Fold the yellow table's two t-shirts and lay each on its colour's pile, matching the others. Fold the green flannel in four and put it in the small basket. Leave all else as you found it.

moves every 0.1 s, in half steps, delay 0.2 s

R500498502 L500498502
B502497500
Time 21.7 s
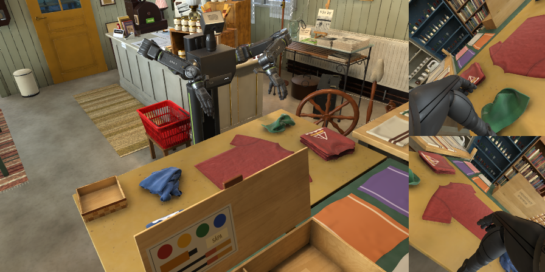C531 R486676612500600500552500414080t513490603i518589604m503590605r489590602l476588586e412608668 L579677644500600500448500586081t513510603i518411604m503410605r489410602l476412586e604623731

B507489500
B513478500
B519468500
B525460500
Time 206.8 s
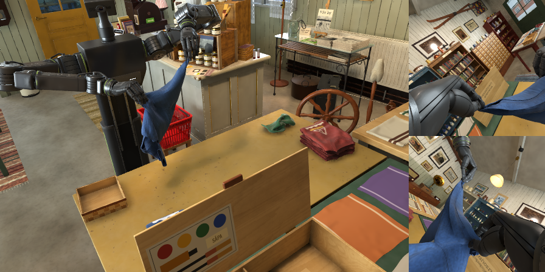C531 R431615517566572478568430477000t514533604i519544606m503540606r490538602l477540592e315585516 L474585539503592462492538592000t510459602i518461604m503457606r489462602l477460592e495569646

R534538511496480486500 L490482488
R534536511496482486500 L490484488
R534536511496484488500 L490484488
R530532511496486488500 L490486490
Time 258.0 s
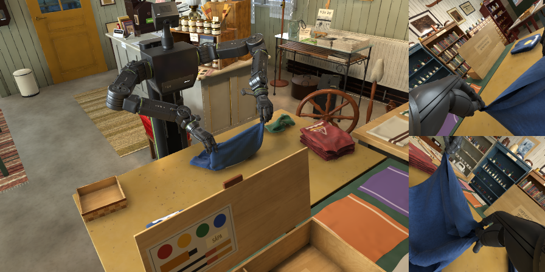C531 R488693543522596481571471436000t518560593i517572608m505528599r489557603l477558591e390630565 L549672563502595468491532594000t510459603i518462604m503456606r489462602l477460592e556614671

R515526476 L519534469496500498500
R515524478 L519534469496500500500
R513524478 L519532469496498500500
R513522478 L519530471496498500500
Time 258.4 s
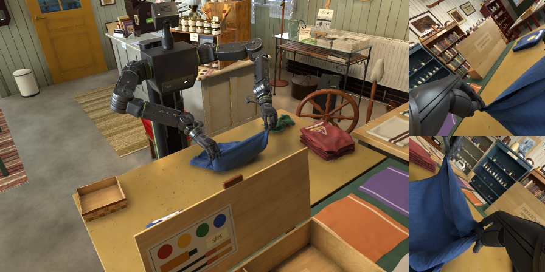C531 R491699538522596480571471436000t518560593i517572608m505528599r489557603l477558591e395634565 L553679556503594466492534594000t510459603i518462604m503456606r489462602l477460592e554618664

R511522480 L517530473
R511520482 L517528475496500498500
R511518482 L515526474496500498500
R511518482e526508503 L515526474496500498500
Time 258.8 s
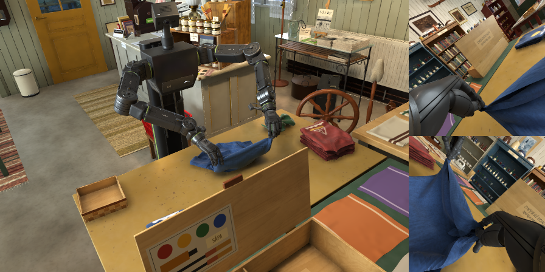C531 R494703534522596480571471436000t518560593i517572608m505528599r489557603l477558591e398637565 L557685551502593464491536593000t510459603i518462604m503456606r489462602l477460592e551621657

R509518482 L515524474e458506447
R509516484 L513520476496500498500e464518453
R506510490 L506516486
hold
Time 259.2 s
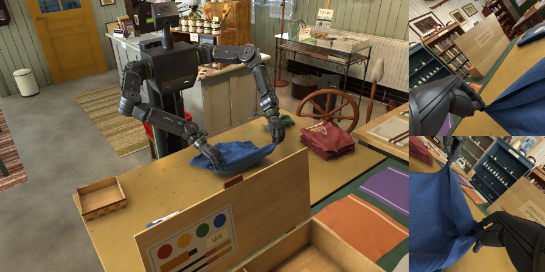C531 R496706531522596480571471436000t518560593i517572608m505528599r489557603l477558591e402638566 L560689546503593462492538592000t510459603i518462604m503456606r489462602l477460592e544621648

R500498500
hold
hold
L498498504
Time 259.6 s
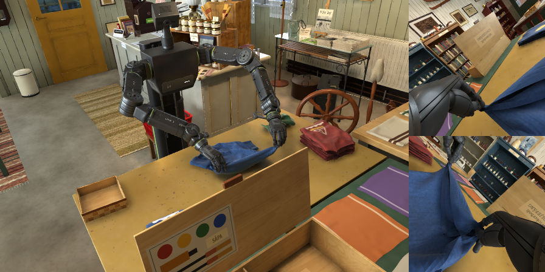C531 R496708529522596480571471436000t518560593i517572608m505528599r489557603l477558591e403639566 L561692543503592462492539592000t510459603i518462604m503456606r489462602l477460592e542623645

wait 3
B503500500
B512500500
B524499500
B534499500
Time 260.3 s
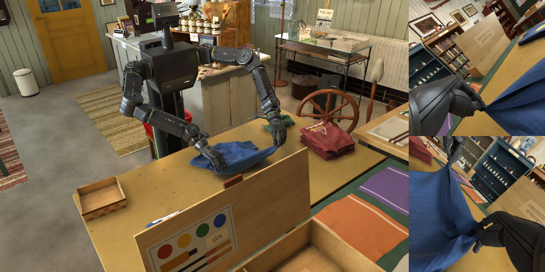C531 R496708529522596480571471436000t518560593i517572608m505528599r489557603l477558591e404639566 L561691543503592462492539592000t510459603i518462604m503456606r489462602l477460592e542623644

B540500500
B543500500
B541500501
B535500501
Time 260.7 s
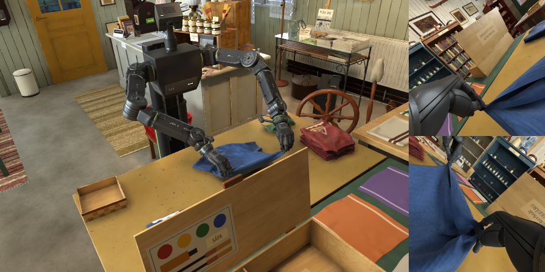C531 R502708519522596480571471436000t518560593i517572608m505528599r489557603l477558591e411639554 L567692534503592462492539592000t510459603i518462604m503456606r489462602l477460592e548624632

B527499500
B516499500
hold
hold
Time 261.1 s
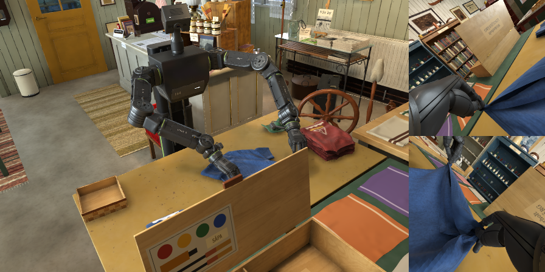C531 R512708503522596480571471436000t518560593i517572608m505528599r489557603l477558591e418639540 L577692518503592462492538592000t510459603i518462604m503456606r489462602l477460592e557623620

hold
hold
hold
hold
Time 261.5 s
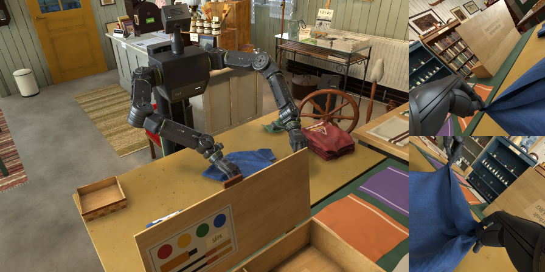C531 R512707503522595480571470437000t518560593i517572608m505528599r489557603l477558591e419639539 L577691518503592461492539592000t510459603i518462604m503456606r489462602l477460592e558623619

hold
hold
hold
hold
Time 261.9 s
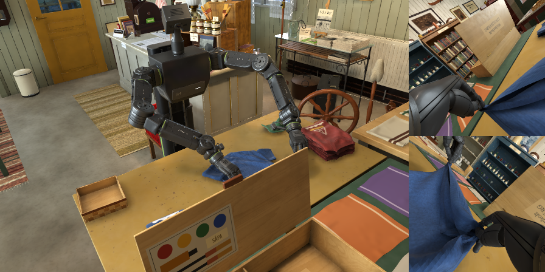C531 R513708502522596480571471436000t518560593i517572608m505528599r489557603l477558591e419639539 L577692517503592462492538592000t510459603i518462604m503456606r489462602l477460592e557623618

hold
hold
hold
hold
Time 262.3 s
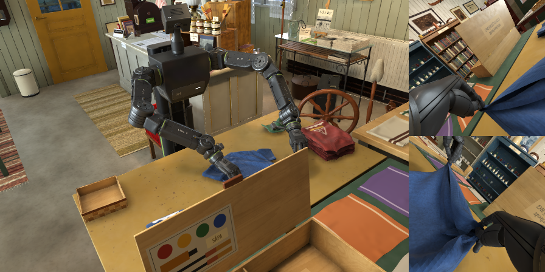C531 R512708502522596480571471436000t518560593i517572608m505528599r489557603l477558591e419639539 L577691517503592462492539592000t510459603i518462604m503456606r489462602l477460592e557623618

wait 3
R498496502 L496504504
Re502504498 L496512504e496514496
Re500506498 L498520504e496524496
Re500510498 L498528504e494532496
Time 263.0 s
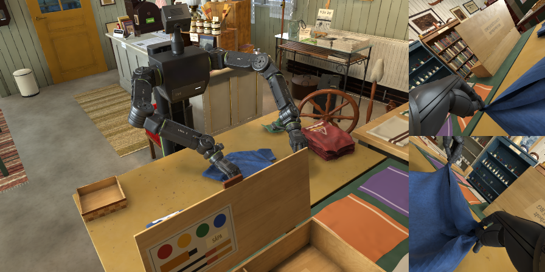C531 R512708502522596480571471436000t518560593i517572608m505528599r489557603l477558591e419639539 L577692517503592462492539592000t510459603i518462604m503456606r489462602l477460592e557624618

Re498512498 L498534504e494538494
Re498512498 L496540504e494544496
Re498514498 L496542504e496548496
Re498514498 L498546506e496550496
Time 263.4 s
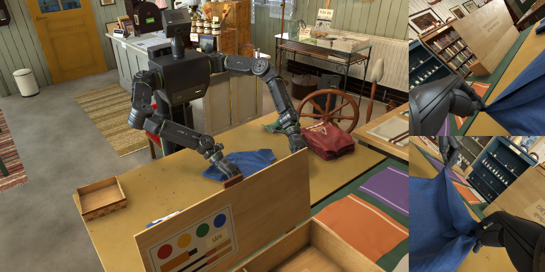C531 R512708502522596480571471436000t518560593i517572608m505528599r489557603l477558591e418641539 L577698517503592462492539592000t510459603i518462604m503456606r489462602l477460592e557629618

Re498516500 L498546506e498550498
Re498516500 L498546504e496550496
R500498502e500514500 L496542504e496546496
Re500514500 L496538504e494540496
